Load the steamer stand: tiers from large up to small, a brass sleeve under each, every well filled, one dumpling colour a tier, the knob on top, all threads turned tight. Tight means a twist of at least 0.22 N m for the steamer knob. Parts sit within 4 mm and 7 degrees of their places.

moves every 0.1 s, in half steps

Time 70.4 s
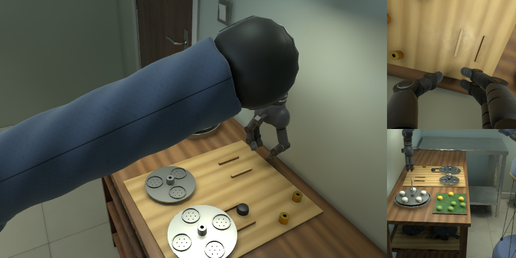C535 R563655451498600503431497572039t500469677i515530678m485530678e521539351

R539500424500464500500e519522450
R539502424498464500500
R542500426498464500500
R540498428498464498500
R540500426500464498500e513516457
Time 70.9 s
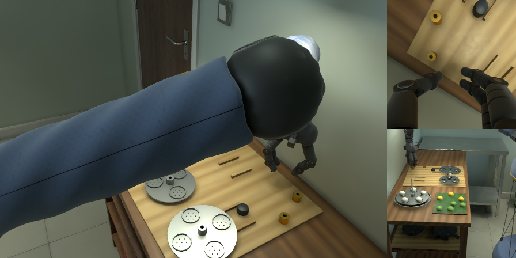C535 R575656430497600502410497544039t500469677i515530678m485530678e524540337

R538504426500464500500e515524457
R536510431498466500500
R524516453498474500500
R510516478500484498500
R503508491500492498500
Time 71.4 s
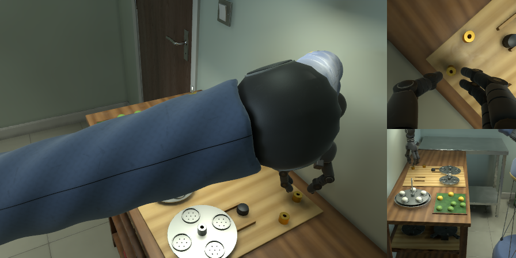C535 R583660417497600501402497521039t500469677i515530678m485530678e526544327

hold
hold
hold
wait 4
R498508500t500505500i500496500m500496500
R498518500i500495500e511532506
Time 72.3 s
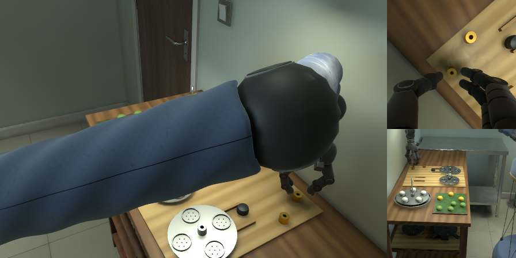C535 R583662417497600501402497520035t500471677i515528678m485528678e527544327

R498526498t500505500i500495500m500495500e514542501
R498526498t500505500i500495500m500495500e513536504
R498520500t500505500i500495500m500496500
R496512501t500505500i500495500m500495500
Rt500505500i500495500m500495500
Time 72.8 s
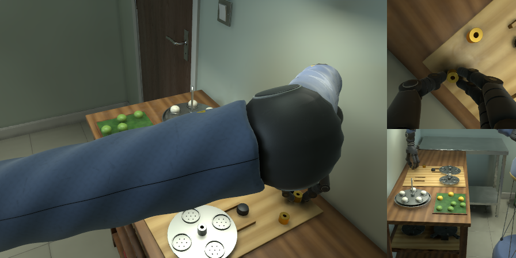C535 R583668417497600501402497521021t500478677i515521678m485521678e529551326

Rt500505500i500495500
Rt500500499i500499500m500495500
Rt500504498i500497499m500498499
R498498500t500511496i500493497m500493497
Rt500517494i500489496m500490496
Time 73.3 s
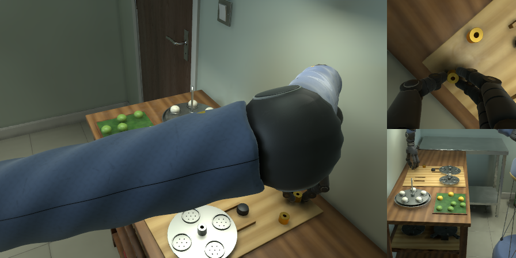C535 R583668417497600501402497521016t500481676i515519678m485519678e529551326

Rt500513495i500492497m500492497
R496492501i500491497m500491497
R494480501t500511496
R491464508m500490497
R477456529
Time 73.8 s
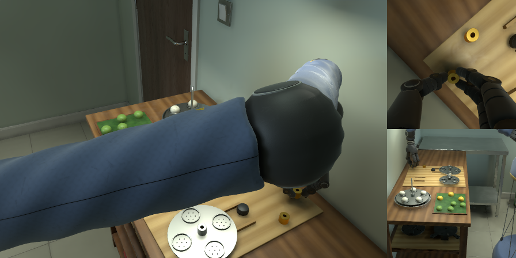C535 R582664418497600501402497521015t500481676i515518678m485519678e528549326

R459454552t500513495i500490497m500489496
R445458569t500514494i500489496m500488496
R439466578t500516493i500488495m500486495e489484561
R438468582e484480568
R437468580i500488496e480474571
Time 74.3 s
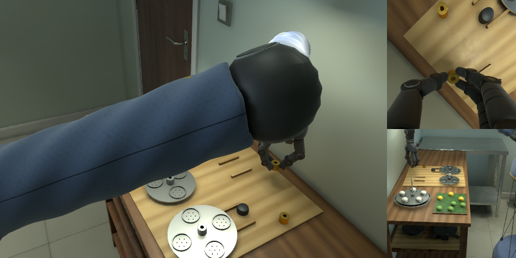C535 R567655438497600500402497521014t500482676i515518677m485519678e525543338

R437468580
R437466580
R437468580
R436468583e478490571
R436470583e475490574
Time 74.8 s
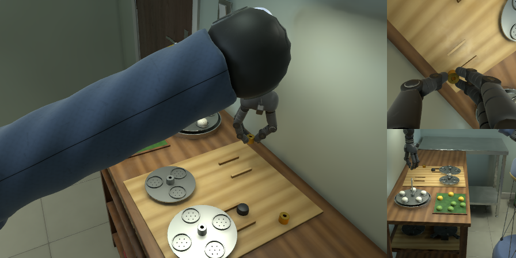C535 R550647461497600500402497521014t500482676i515518678m485519678e519538355

R436468583e473492574
R437468580
R437468578
R437468580
R438468582e455486579
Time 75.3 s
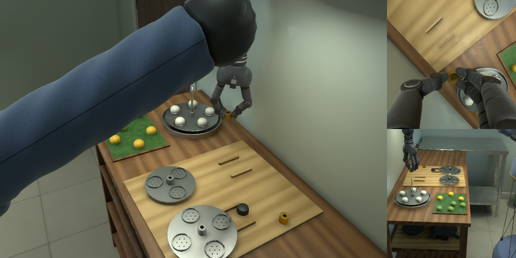C535 R533639483497600500402497521014t500482676i515518678m485519678e510535374

R437468580e449482580
R435466581e449492580
R435468581e441488582
R437470580e433482581
R437468580e433492581
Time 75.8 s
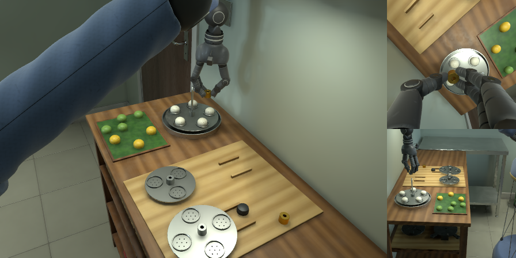C535 R516631505497600500402497521014t500482676i515518678m485519678e494528395

R437468580e435504581
R444470573
R452476559
R466490539
R481500520
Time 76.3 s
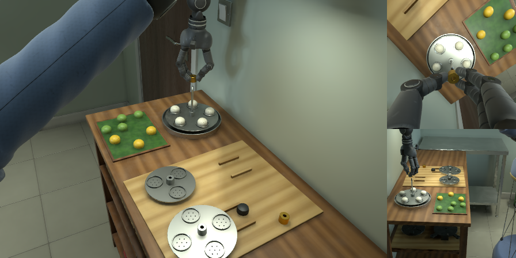C535 R504626521497600500402497521014t500482676i515518678m485519678e479529412

R493502505
R496500501
hold
hold
hold
hold
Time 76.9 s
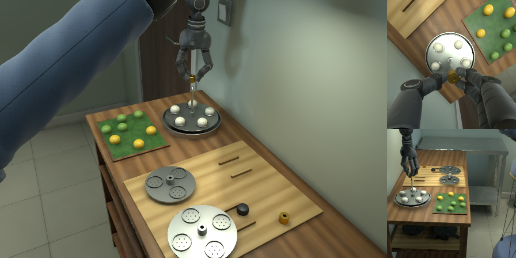C535 R504627522497600500402497520014t500482676i515518678m485519678e479529412

hold
R497498496
R497498492
R498498490500500502500
R500500490
